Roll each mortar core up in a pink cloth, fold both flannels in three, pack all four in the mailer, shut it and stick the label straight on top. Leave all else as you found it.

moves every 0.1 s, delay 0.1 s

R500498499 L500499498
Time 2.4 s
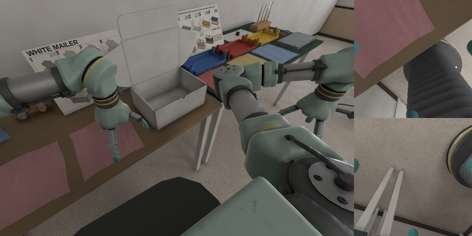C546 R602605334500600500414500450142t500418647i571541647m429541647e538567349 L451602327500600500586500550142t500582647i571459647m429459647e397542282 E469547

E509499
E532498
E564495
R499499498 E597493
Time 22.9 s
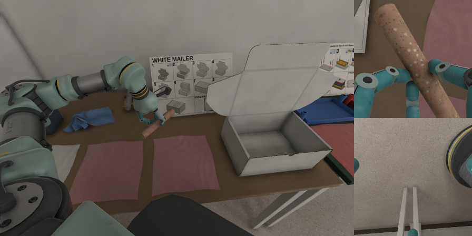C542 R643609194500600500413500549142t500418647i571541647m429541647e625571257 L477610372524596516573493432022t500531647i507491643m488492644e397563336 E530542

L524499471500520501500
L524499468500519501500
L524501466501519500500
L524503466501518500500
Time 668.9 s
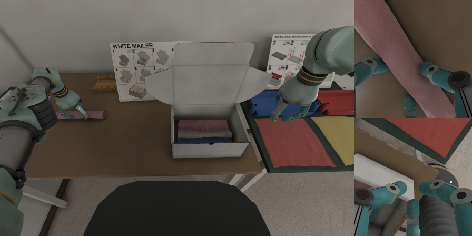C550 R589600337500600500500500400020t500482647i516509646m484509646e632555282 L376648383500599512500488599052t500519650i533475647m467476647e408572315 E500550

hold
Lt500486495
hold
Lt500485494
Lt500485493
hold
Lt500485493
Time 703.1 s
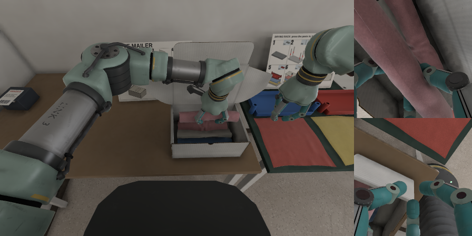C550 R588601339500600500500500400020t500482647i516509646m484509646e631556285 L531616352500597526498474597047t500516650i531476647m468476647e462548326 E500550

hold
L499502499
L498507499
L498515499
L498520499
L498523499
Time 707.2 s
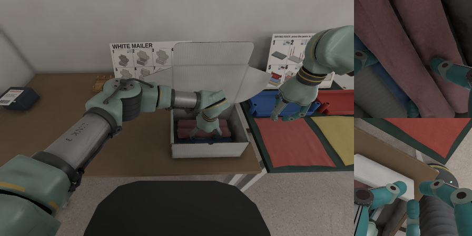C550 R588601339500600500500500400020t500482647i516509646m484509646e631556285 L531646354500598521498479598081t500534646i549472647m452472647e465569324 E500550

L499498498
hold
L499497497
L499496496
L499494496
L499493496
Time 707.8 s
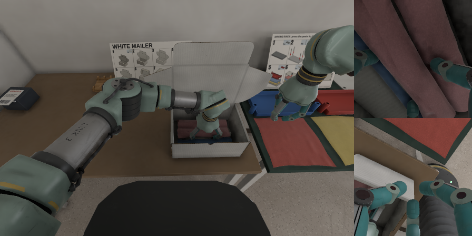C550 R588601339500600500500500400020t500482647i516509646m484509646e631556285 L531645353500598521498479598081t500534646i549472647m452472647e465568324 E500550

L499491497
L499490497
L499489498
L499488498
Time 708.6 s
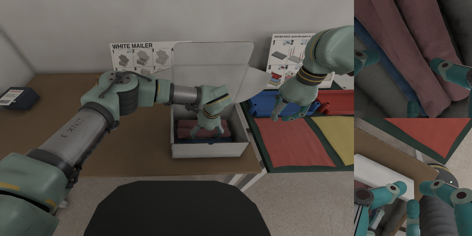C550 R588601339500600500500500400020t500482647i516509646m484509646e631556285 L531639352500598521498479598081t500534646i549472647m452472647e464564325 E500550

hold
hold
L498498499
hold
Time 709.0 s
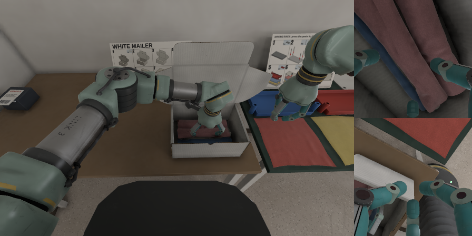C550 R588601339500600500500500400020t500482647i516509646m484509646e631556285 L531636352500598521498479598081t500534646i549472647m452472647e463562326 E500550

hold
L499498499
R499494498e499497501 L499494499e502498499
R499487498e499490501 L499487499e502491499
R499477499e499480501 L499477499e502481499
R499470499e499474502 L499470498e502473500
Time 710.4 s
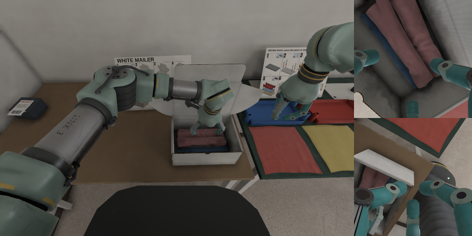C550 R586597337500600500500500400020t500482647i516509646m484509646e629554283 L528632350500598521497479598081t500534646i549472647m452472647e461560323 E500550

hold
R499497499
hold
hold
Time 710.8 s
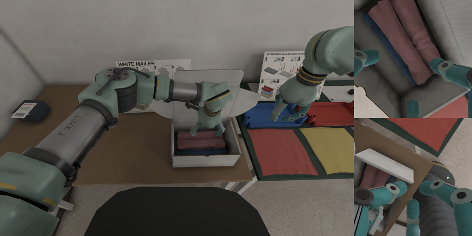C550 R588602337500600500500500400020t500482647i516509646m484509646e631556283 L530636350500598521497479598081t500534646i549472647m452472647e463562323 E500550

hold
hold
R501496501501500501500t500494500i505503500m495503500 L492493498499500500500t500495500i495502500m505503500
R504496504501500503500t500490500i509505500m491505500 L484489497498500500500i490506500m510506500
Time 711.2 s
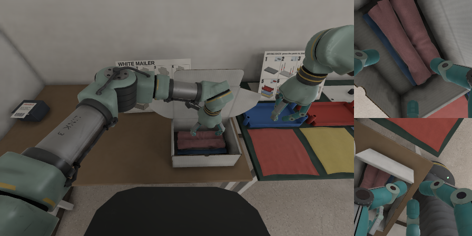C550 R588601337500600500500500400020t500482647i516509646m484509646e631556283 L530636350500598521497479598081t500534646i549472647m452472647e463562323 E500550

R507496508501501505500 L474483497496499500500t500495500i490506500m510506500
R509496511501501506500 L467479496495499500500i490506500m510506500
R510496513502502507500i502501500 L462475497495499500500i489506500m510506500
R510496514502502508500 L461474497495499500500i489506500m511506500
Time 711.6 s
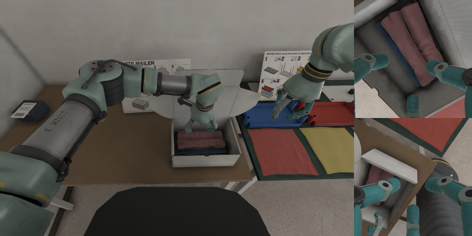C550 R591600341494600501499501400039t500472647i524514646m476514646e631557282 L521630349500599517496483599059t500528646i537479647m464479647e455559325 E500550

R509496515502502508500 L461474498495498499500i489506500m511506500
R508497516501502509500 L461474500496498499500t500497499i497502499m503502499
R507497516501502509500 L461475501496498500500t500492498i492504497m508505497
R506498516501502509500 L461475503497498500500t500499500i498501499m502501499
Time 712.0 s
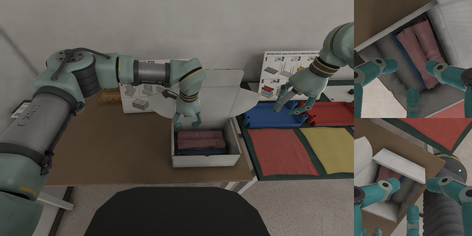C550 R594600347483599503497502400040t500472647i524514646m476514646e632558282 L508621349500599512494488599042t500526646i527485646m473484646e442552326 E500550

R505499516501502508500 L461475503497498500500t500498499i493504498m507504498
R505499516501502508500 L461474504497497500500t500505502i500500502m499500502
R505499517500503508500 L461475504497497500500t500504501
R505499518500503509500 L461475505497496500500
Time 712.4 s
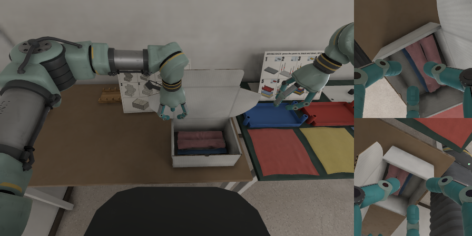C550 R596600353473596504494502400040t500472647i524514646m476514646e630560284 L495613350500600508491492599036t500526646i523487646m477487646e429546324 E500550

R505500522500504511500 L461476506497495500500
R505501527500504513500 L463477509496495500500
R504503530500505513500 L469481519496495500500
R502504532500505513500 L477485529495496500500
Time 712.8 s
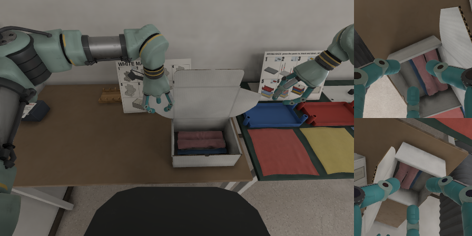C550 R598600362460591505489500401040t500472647i524514646m476514646e627562289 L482605353500600504486496599040t500528647i524486647m476486647e419541321 E500550

R500505531500505512500 L485489537495496500500
R499505528500505511500 L491491540496497500500
R498504521500504509500 L495494535497497500500
R498503514500503506500 L497497527
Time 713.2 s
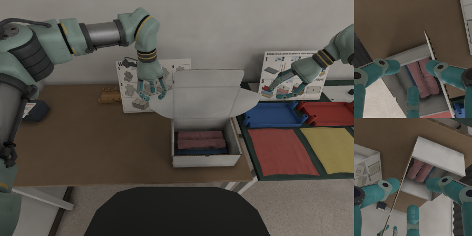C550 R598602373447584507483497401040t500472647i524514646m476514646e619563298 L477602366500600498481502598040t500528647i524486647m476486647e421538321 E500550

R498500506 L498498514
L499498505
hold
R498498498 L499498498500500500500
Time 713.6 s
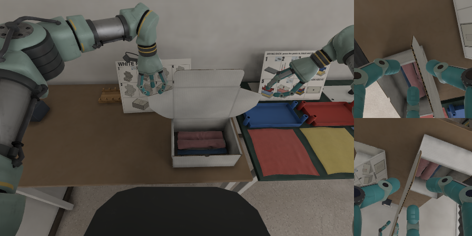C551 R598603376443582507482496402040t500472647i524514646m476514646e614562302 L476601372500600497480503598040t500528647i524486647m476486647e427538322 E500550

hold
hold
R496500497 L499502498
R494502496501500500500 L499504497501500500500
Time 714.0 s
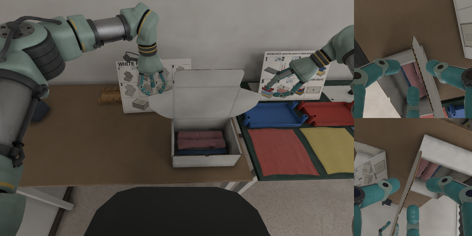C550 R598603376444582508482497402040t500472647i524514646m476514646e613562303 L476601372500600496480504598040t500528647i524486647m476486647e427538322 E500550

R491506495502500500500 L499507496
R488508495503500500500 L499509495502500500500
R487510495 L499511495
R488511496502500500500 L499512496
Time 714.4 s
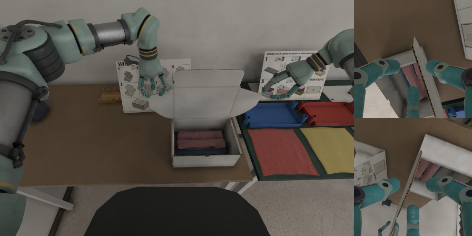C550 R595606375444582509482499402040t500472647i524514646m476514646e616565300 L476604371500600498480502598040t500528647i524486647m476486647e426540322 E500550

R488512498 L499513497
R488512499 L499514497
R488512500 L499513497
R488511500 L499512498
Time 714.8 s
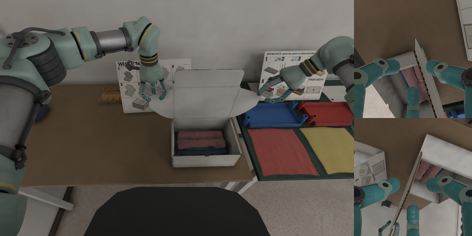C550 R592611375444582510482500402040t500472647i524514646m476514646e616569299 L477609371500600498480502598040t500528647i524486647m476486647e425543323 E500550

R490510499 L499510498
R493507499 L499508498
R496503499 L499504498
hold
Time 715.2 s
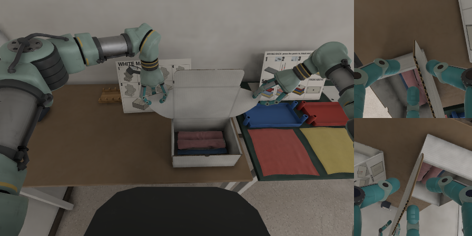C550 R589615376444582510482500402040t500472647i524514646m476514646e616572299 L477613370500600498480502598040t500528647i524486647m476486647e425545323 E500550

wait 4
R498498497
hold
hold
hold
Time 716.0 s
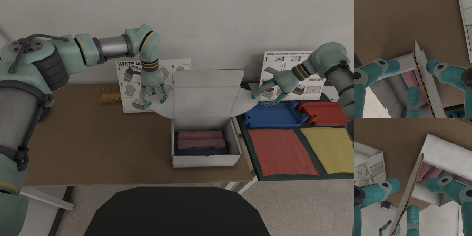C550 R588615375444582510482500402040t500472647i524514646m476514646e616572299 L477613370500600498480502598040t500528647i524486647m476486647e425546323 E500550

Rt500504500i497498500m503498500
Rt500505500i496498500m504498500
Rt500505500i496498500
Rt500505500i496498500m504498500
Rt500505500i496498500m504498500
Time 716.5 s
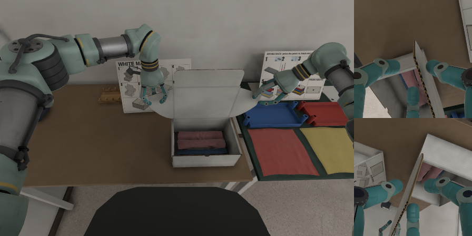C550 R589615375444582510482500402032t500477647i521512646m479512646e616572298 L477613370500600498480502598040t500528647i524486647m476486647e425546323 E500550

Rt500505500i496498500m504498500
Rt500505500i496498500m504498500
Rt500505500i496498500m504498500
Rt500505500i496498500m504498500
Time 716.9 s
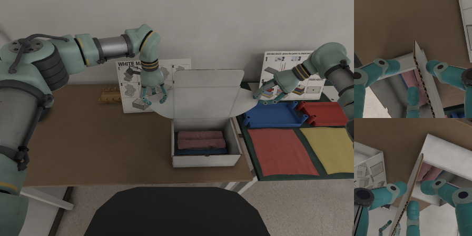C550 R589615375444582510482500402021t500483647i517510646m483510646e616572298 L477613370500600498480502598040t500528647i524486647m476486647e425546323 E500550

Rt500505500i496498500m504497500
Rt500505500i496497500m504497500
Ri496497500m504497500
Rt500500499i496497500m505497500
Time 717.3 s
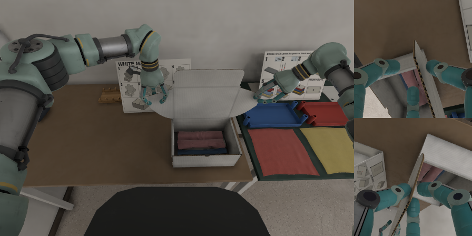C550 R589615375444582510482500402011t500488647i512507647m487508647e616572298 L477613370500600498480502598040t500528647i524486647m476486647e425546323 E500550

Rt500499499i495498500m505496499
Ri495498500m506496499
Ri495497500m506496499
Ri498498500m504497499
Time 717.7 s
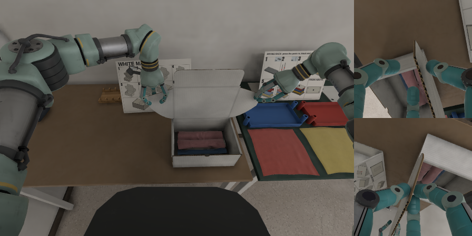C550 R588615376444582510482500402005t500487647i507504647m491506647e616572299 L477613370500600498480502598040t500528647i524486647m476486647e425546323 E500550

Rt500507497i492496495m508494495
Rt500513494i485492489m515491489
Rt500517490i481489484m520488484
Rt500516491
Ri481490486
Rt500516492m519488486
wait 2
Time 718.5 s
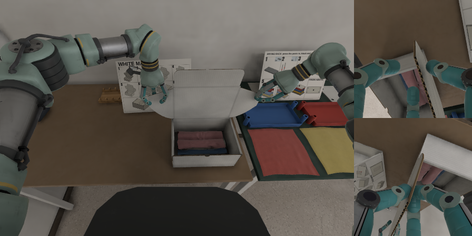C550 R588615375444582510482500402000t500489646i505503646m495504646e616572298 L477613370500600498480502598040t500528647i524486647m476486647e425546323 E500550

Ri481489486
hold
R499497496501502501500 L499499495501498500500
R499497494501504501500 L499499492501496500500
R499498490501508501500 L500499488502494500500
R498498487500510502500 L501498485502492500500
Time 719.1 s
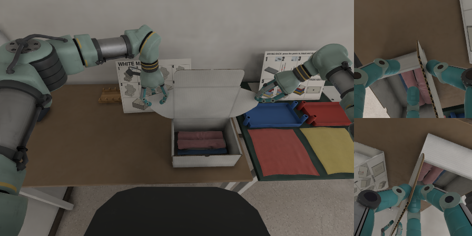C551 R589615375443581512479500402000t500489646i505503646m495505646e617573297 L477614369500600499477501597040t500528647i524486647m476486647e424546322 E500550

R497498484501512503500 L502499484501490500500
R496498483501513503500 L503499484500489500500
R495498483501514503500e518503474 L504499486500488500500
R494497484501514503500e517500475 L504499487500488500500
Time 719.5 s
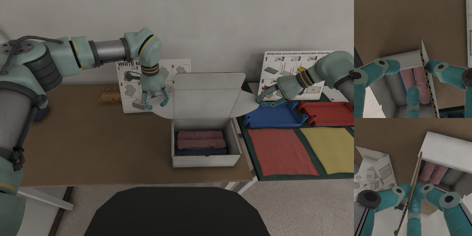C550 R588615370444580521465500406000t500489646i505502646m495505646e624575288 L478614364500600500466500594040t500529647i524486647m476486647e421546322 E500550

R493497484501513503500t500516491 L504499487500488500500
R493498484501513502500 L505499487500488500500
R492498484502513502500 L506499487500489499500t500498500
R492498485502514502500 L506498488500489499500
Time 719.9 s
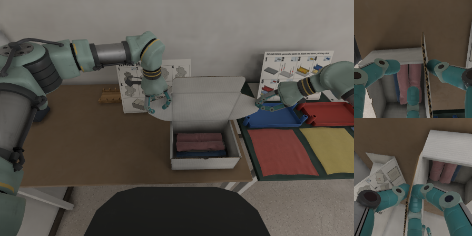C550 R586616365446578531450500413000t500489647i506502646m496506646e630576278 L480614360499600500452499588040t500529647i524486647m476486647e421547322 E500550

R491498485502514503500 L507499488500489500500
R490498486502513503500 L507499488500488500500
R489498486502513503500 L509499488500488500500t500498499
R489498487502513502500 L509498490500489500500
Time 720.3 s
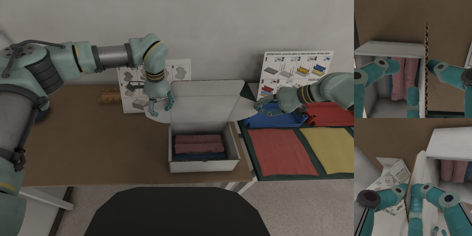C550 R584616361450576542436500423001t500488647i507501646m498506645e635575270 L483614357500600500440499580040t500529647i524486647m476486647e421548322 E500550

R488497489502511502500 L508498491500491500500t500497499
R490498491502508502500 L506499493499493500500t500496499
R493498494501505501500 L504499495
L502499497499498500500t500495499
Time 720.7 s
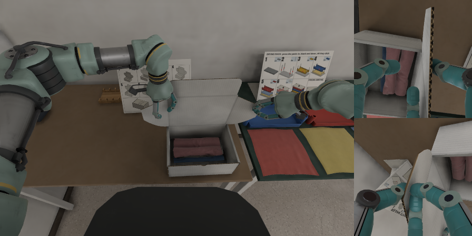C550 R581616358454574549427500431001t500487647i507500646m498506645e637574265 L485614355500600501432500573041t500530647i524486647m476486647e422549322 E500550

Lt500494498
hold
Lt500493498
Ri480492487m515488488 Lt500493498
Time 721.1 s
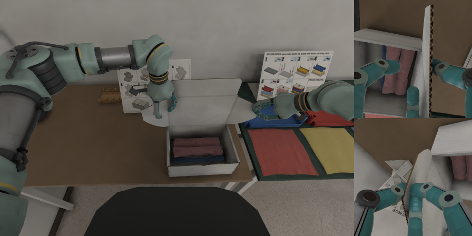C550 R581616358454574549426500433001t500487647i507500646m498505645e638573264 L485614355500600500431500572041t500530647i524486647m476486647e422549322 E500550

Rt500509496i490496494m507494495 L499500498500502500500
R497497500500498498500t500499500i500500501m499500500 L498500498500503499500t500493498
R497497500498496497500t500498500i501501500m499501500 L495500499501506499500t500493498
R497498501497495495500t500498500i502502500m497501500 L492501499502508498500t500493498
R498499501496494494500t500498499i503503499m497502499 L490501500503509497500t500494498
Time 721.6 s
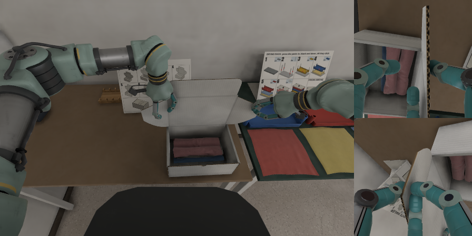C550 R580615358455575547428500431006t500484648i509500647m496507646e637573265 L485614355501600502434499575039t500527646i524486647m476486647e421549322 E500550

R498498501496494493500t500494499i508507500m490504500 L488501500503508496500
R498498500495494493500t500485498i514512500m482508501 L488501500503507496500t500498499
R498498500495494492500t500484498m484506502 L488500500503506496500t500500499
R498497500495495493500t500488497m489504501 L489500500503504496500t500501501
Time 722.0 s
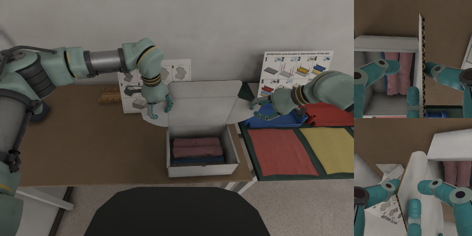C550 R580615358458581540433502426029t500472647i518509646m484512646e635573270 L481615355505600505442499581036t500523645i524486647m476486647e416550320 E500550

R499497501495495493500t500498499i504503500 L489499500503502496500t500502501
R499498500494495493500t500505501 L489499499503501496500t500503501
R498498500494495492500t500507501 L488499498503500496500t500503501
R498498500495495492500t500505501m499500500 L488499497503500496500
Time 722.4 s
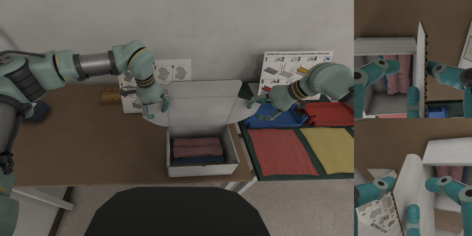C550 R580615359463587532438502421041t500468646i524513646m477514647e633573276 L478615356510599509444498583038t500526646i524486647m476486647e410552318 E500550

R498497500495495493500t500503500 L488499497503499496500
R498497500495496493500t500502500 L489499497503499496500t500501500
R498497500495496493500i500501500 L489499496503499496500
R498498500495496493500 L489499496503498496500
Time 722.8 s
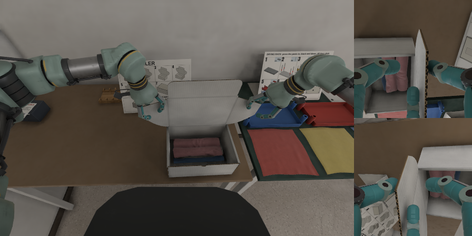C550 R580615359469592524443503418040t500472647i524513646m476514647e630571281 L475615355515598513443498582039t500528646i524486647m476486647e404554315 E500550

R498498499494496493500 L489499495503497496500
R498498499495497493500 L491499496502497496500
R499497499496498495500t500499500 L493499496502498496500
R499498499498498496500 L495499497
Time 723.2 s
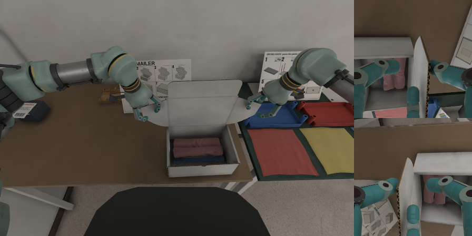C550 R580615359476596517447502415040t500472647i524514646m476514647e627569286 L472615354519597516441498581040t500528646i524486647m476486647e398556312 E500550

R499498499499499498500 L497499497501499499500
R499498499
Rt500501500
hold
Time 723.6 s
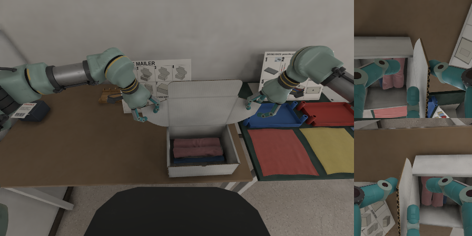C550 R579612358478596516447502415040t500471647i524514646m476514647e624566286 L470612354521596517441498581040t500528646i524486647m476486647e395554311 E500550

hold
R499498499500501500500 L499498499500499500500
R498498499500503500500 L499498500500497500500
R498498499500506500500 L500498500499494500500
R497498500499508500500 L501499501499492500500
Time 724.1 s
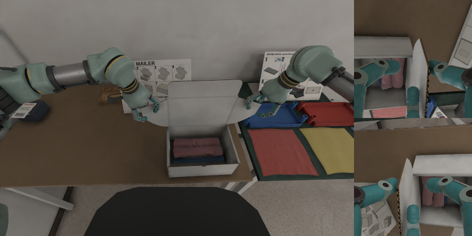C550 R580615359478596516446501416040t500472647i524514646m476514647e626568288 L471615354520596518438498579040t500528646i524486647m476486647e396556311 E500550

R497499500499510500500 L501499501499490499500
R496499501499511500500 L501499501500489499500
R496498500500511500500 L501498500500489500500
R496498500500511500500 L502498500500489500500
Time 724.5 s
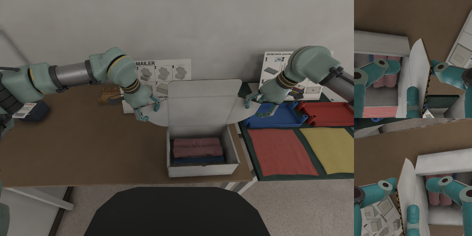C550 R579615360480596517436500423040t500472647i524514646m476514647e626568289 L471615355518596519429499571040t500528647i524486647m476486647e397557311 E500550

R497498499500511500500 L502498499499489500500
R497498499500511500500 L502499499499489500500m499501499
R497498498500511500500 L502499499500489500500
R497499498500511500500m499499500 L502499499500489500500t500498500
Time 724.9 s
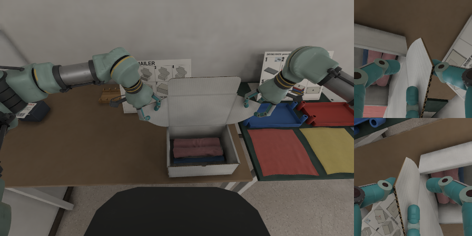C550 R579615360482596520427500432040t500471647i524514646m476515646e626568289 L472615355516597520421500561040t500529647i524486647m477486646e399557312 E500550

R497499498500511500500 L502499498500489500500
R498499498500511500500 L503499497500488500500m496501501
R498499497500511500500t500502499m498498500 L503499498500488500500t500497499m496501501
R498499497499512500500 L503499498500489500500
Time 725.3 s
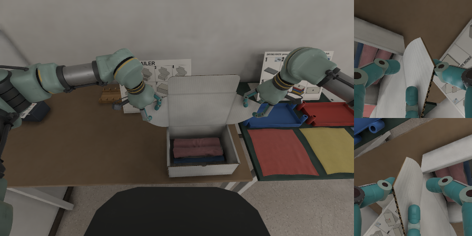C550 R577612359485596522418500443040t500471647i524514646m477515646e624564287 L472612355513597523414500550040t500530647i524486647m478485646e399554314 E500550

R498499497499512500500 L503499498500489500500t500496499m495501501
R499499497500512500500 L504499497500489500500m495502501
R499499497500512500500m497496500 L505500497500488500500
R499499497500512500500t500502499 L505500498500489499500m494503501
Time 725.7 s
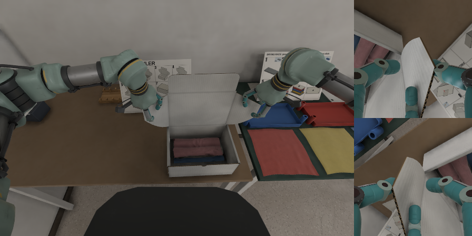C550 R576612358488596524411500455041t500471647i524514646m477517646e624564287 L473612354510597524408499539040t500529647i524486647m477484646e401555315 E500550

R499499497499512500500m496494501 L505500498499489499500t500496499
R499500497500512500500t500503500 L505500499500489500500m494504501
R500500497500512500500t500503499i497498499m501494499 L506500498500488500500
R500500497500512500500t500505498i494496498m505493497 L507500498500488500500
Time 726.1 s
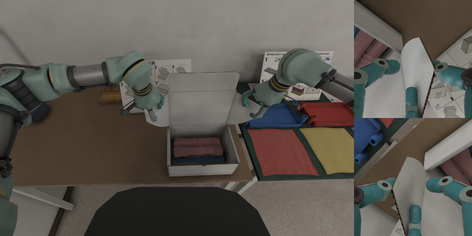C550 R575612357492596525406500467041t500472647i524514646m477517647e624563288 L475612354507597525404500527040t500528647i524486647m476484647e404555317 E500550

R500500497499512500500t500504499i495497499m504493498 L507500498499489500500m494505501
R499500497499513500500t500503499i498499499m501494499 L507500499499489500500
R499500497499513500500i501500500 L507500499500489500500m494506501
R498500497500512500500t500501500i502501501m497495501 L507500499500488499500m495506500
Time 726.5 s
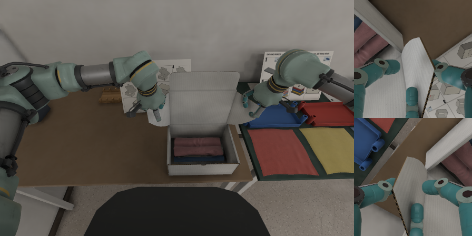C550 R575612357495596526402500480034t500472646i519511645m482518645e624562288 L478612354503597526401499514040t500528647i524486647m476485647e408555318 E500550

R499500497500511500500i503502501m495495501 L506500499500489499500
R499500498499509500500 L505500499500491500500
R500500499499507500500t500501500i502502501m494495501 L503500499500494500500
Ri502501501 Lm495506500
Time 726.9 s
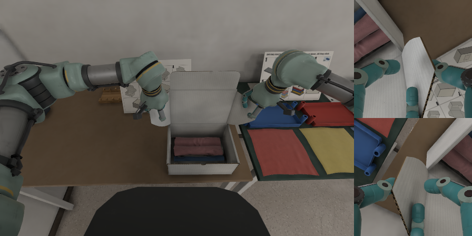C550 R574611356498596527400501491037t500472646i522513646m483519645e624561289 L480612354500596526400499503040t500528647i524486647m476485647e412555320 E500550

R501501499t500501500m493495501 Lm495506500
hold
Rt500501500
Lm495507500
R502501500i501501500 L499501501 B499500500
R502500503t500501499 L499501503 B497500500
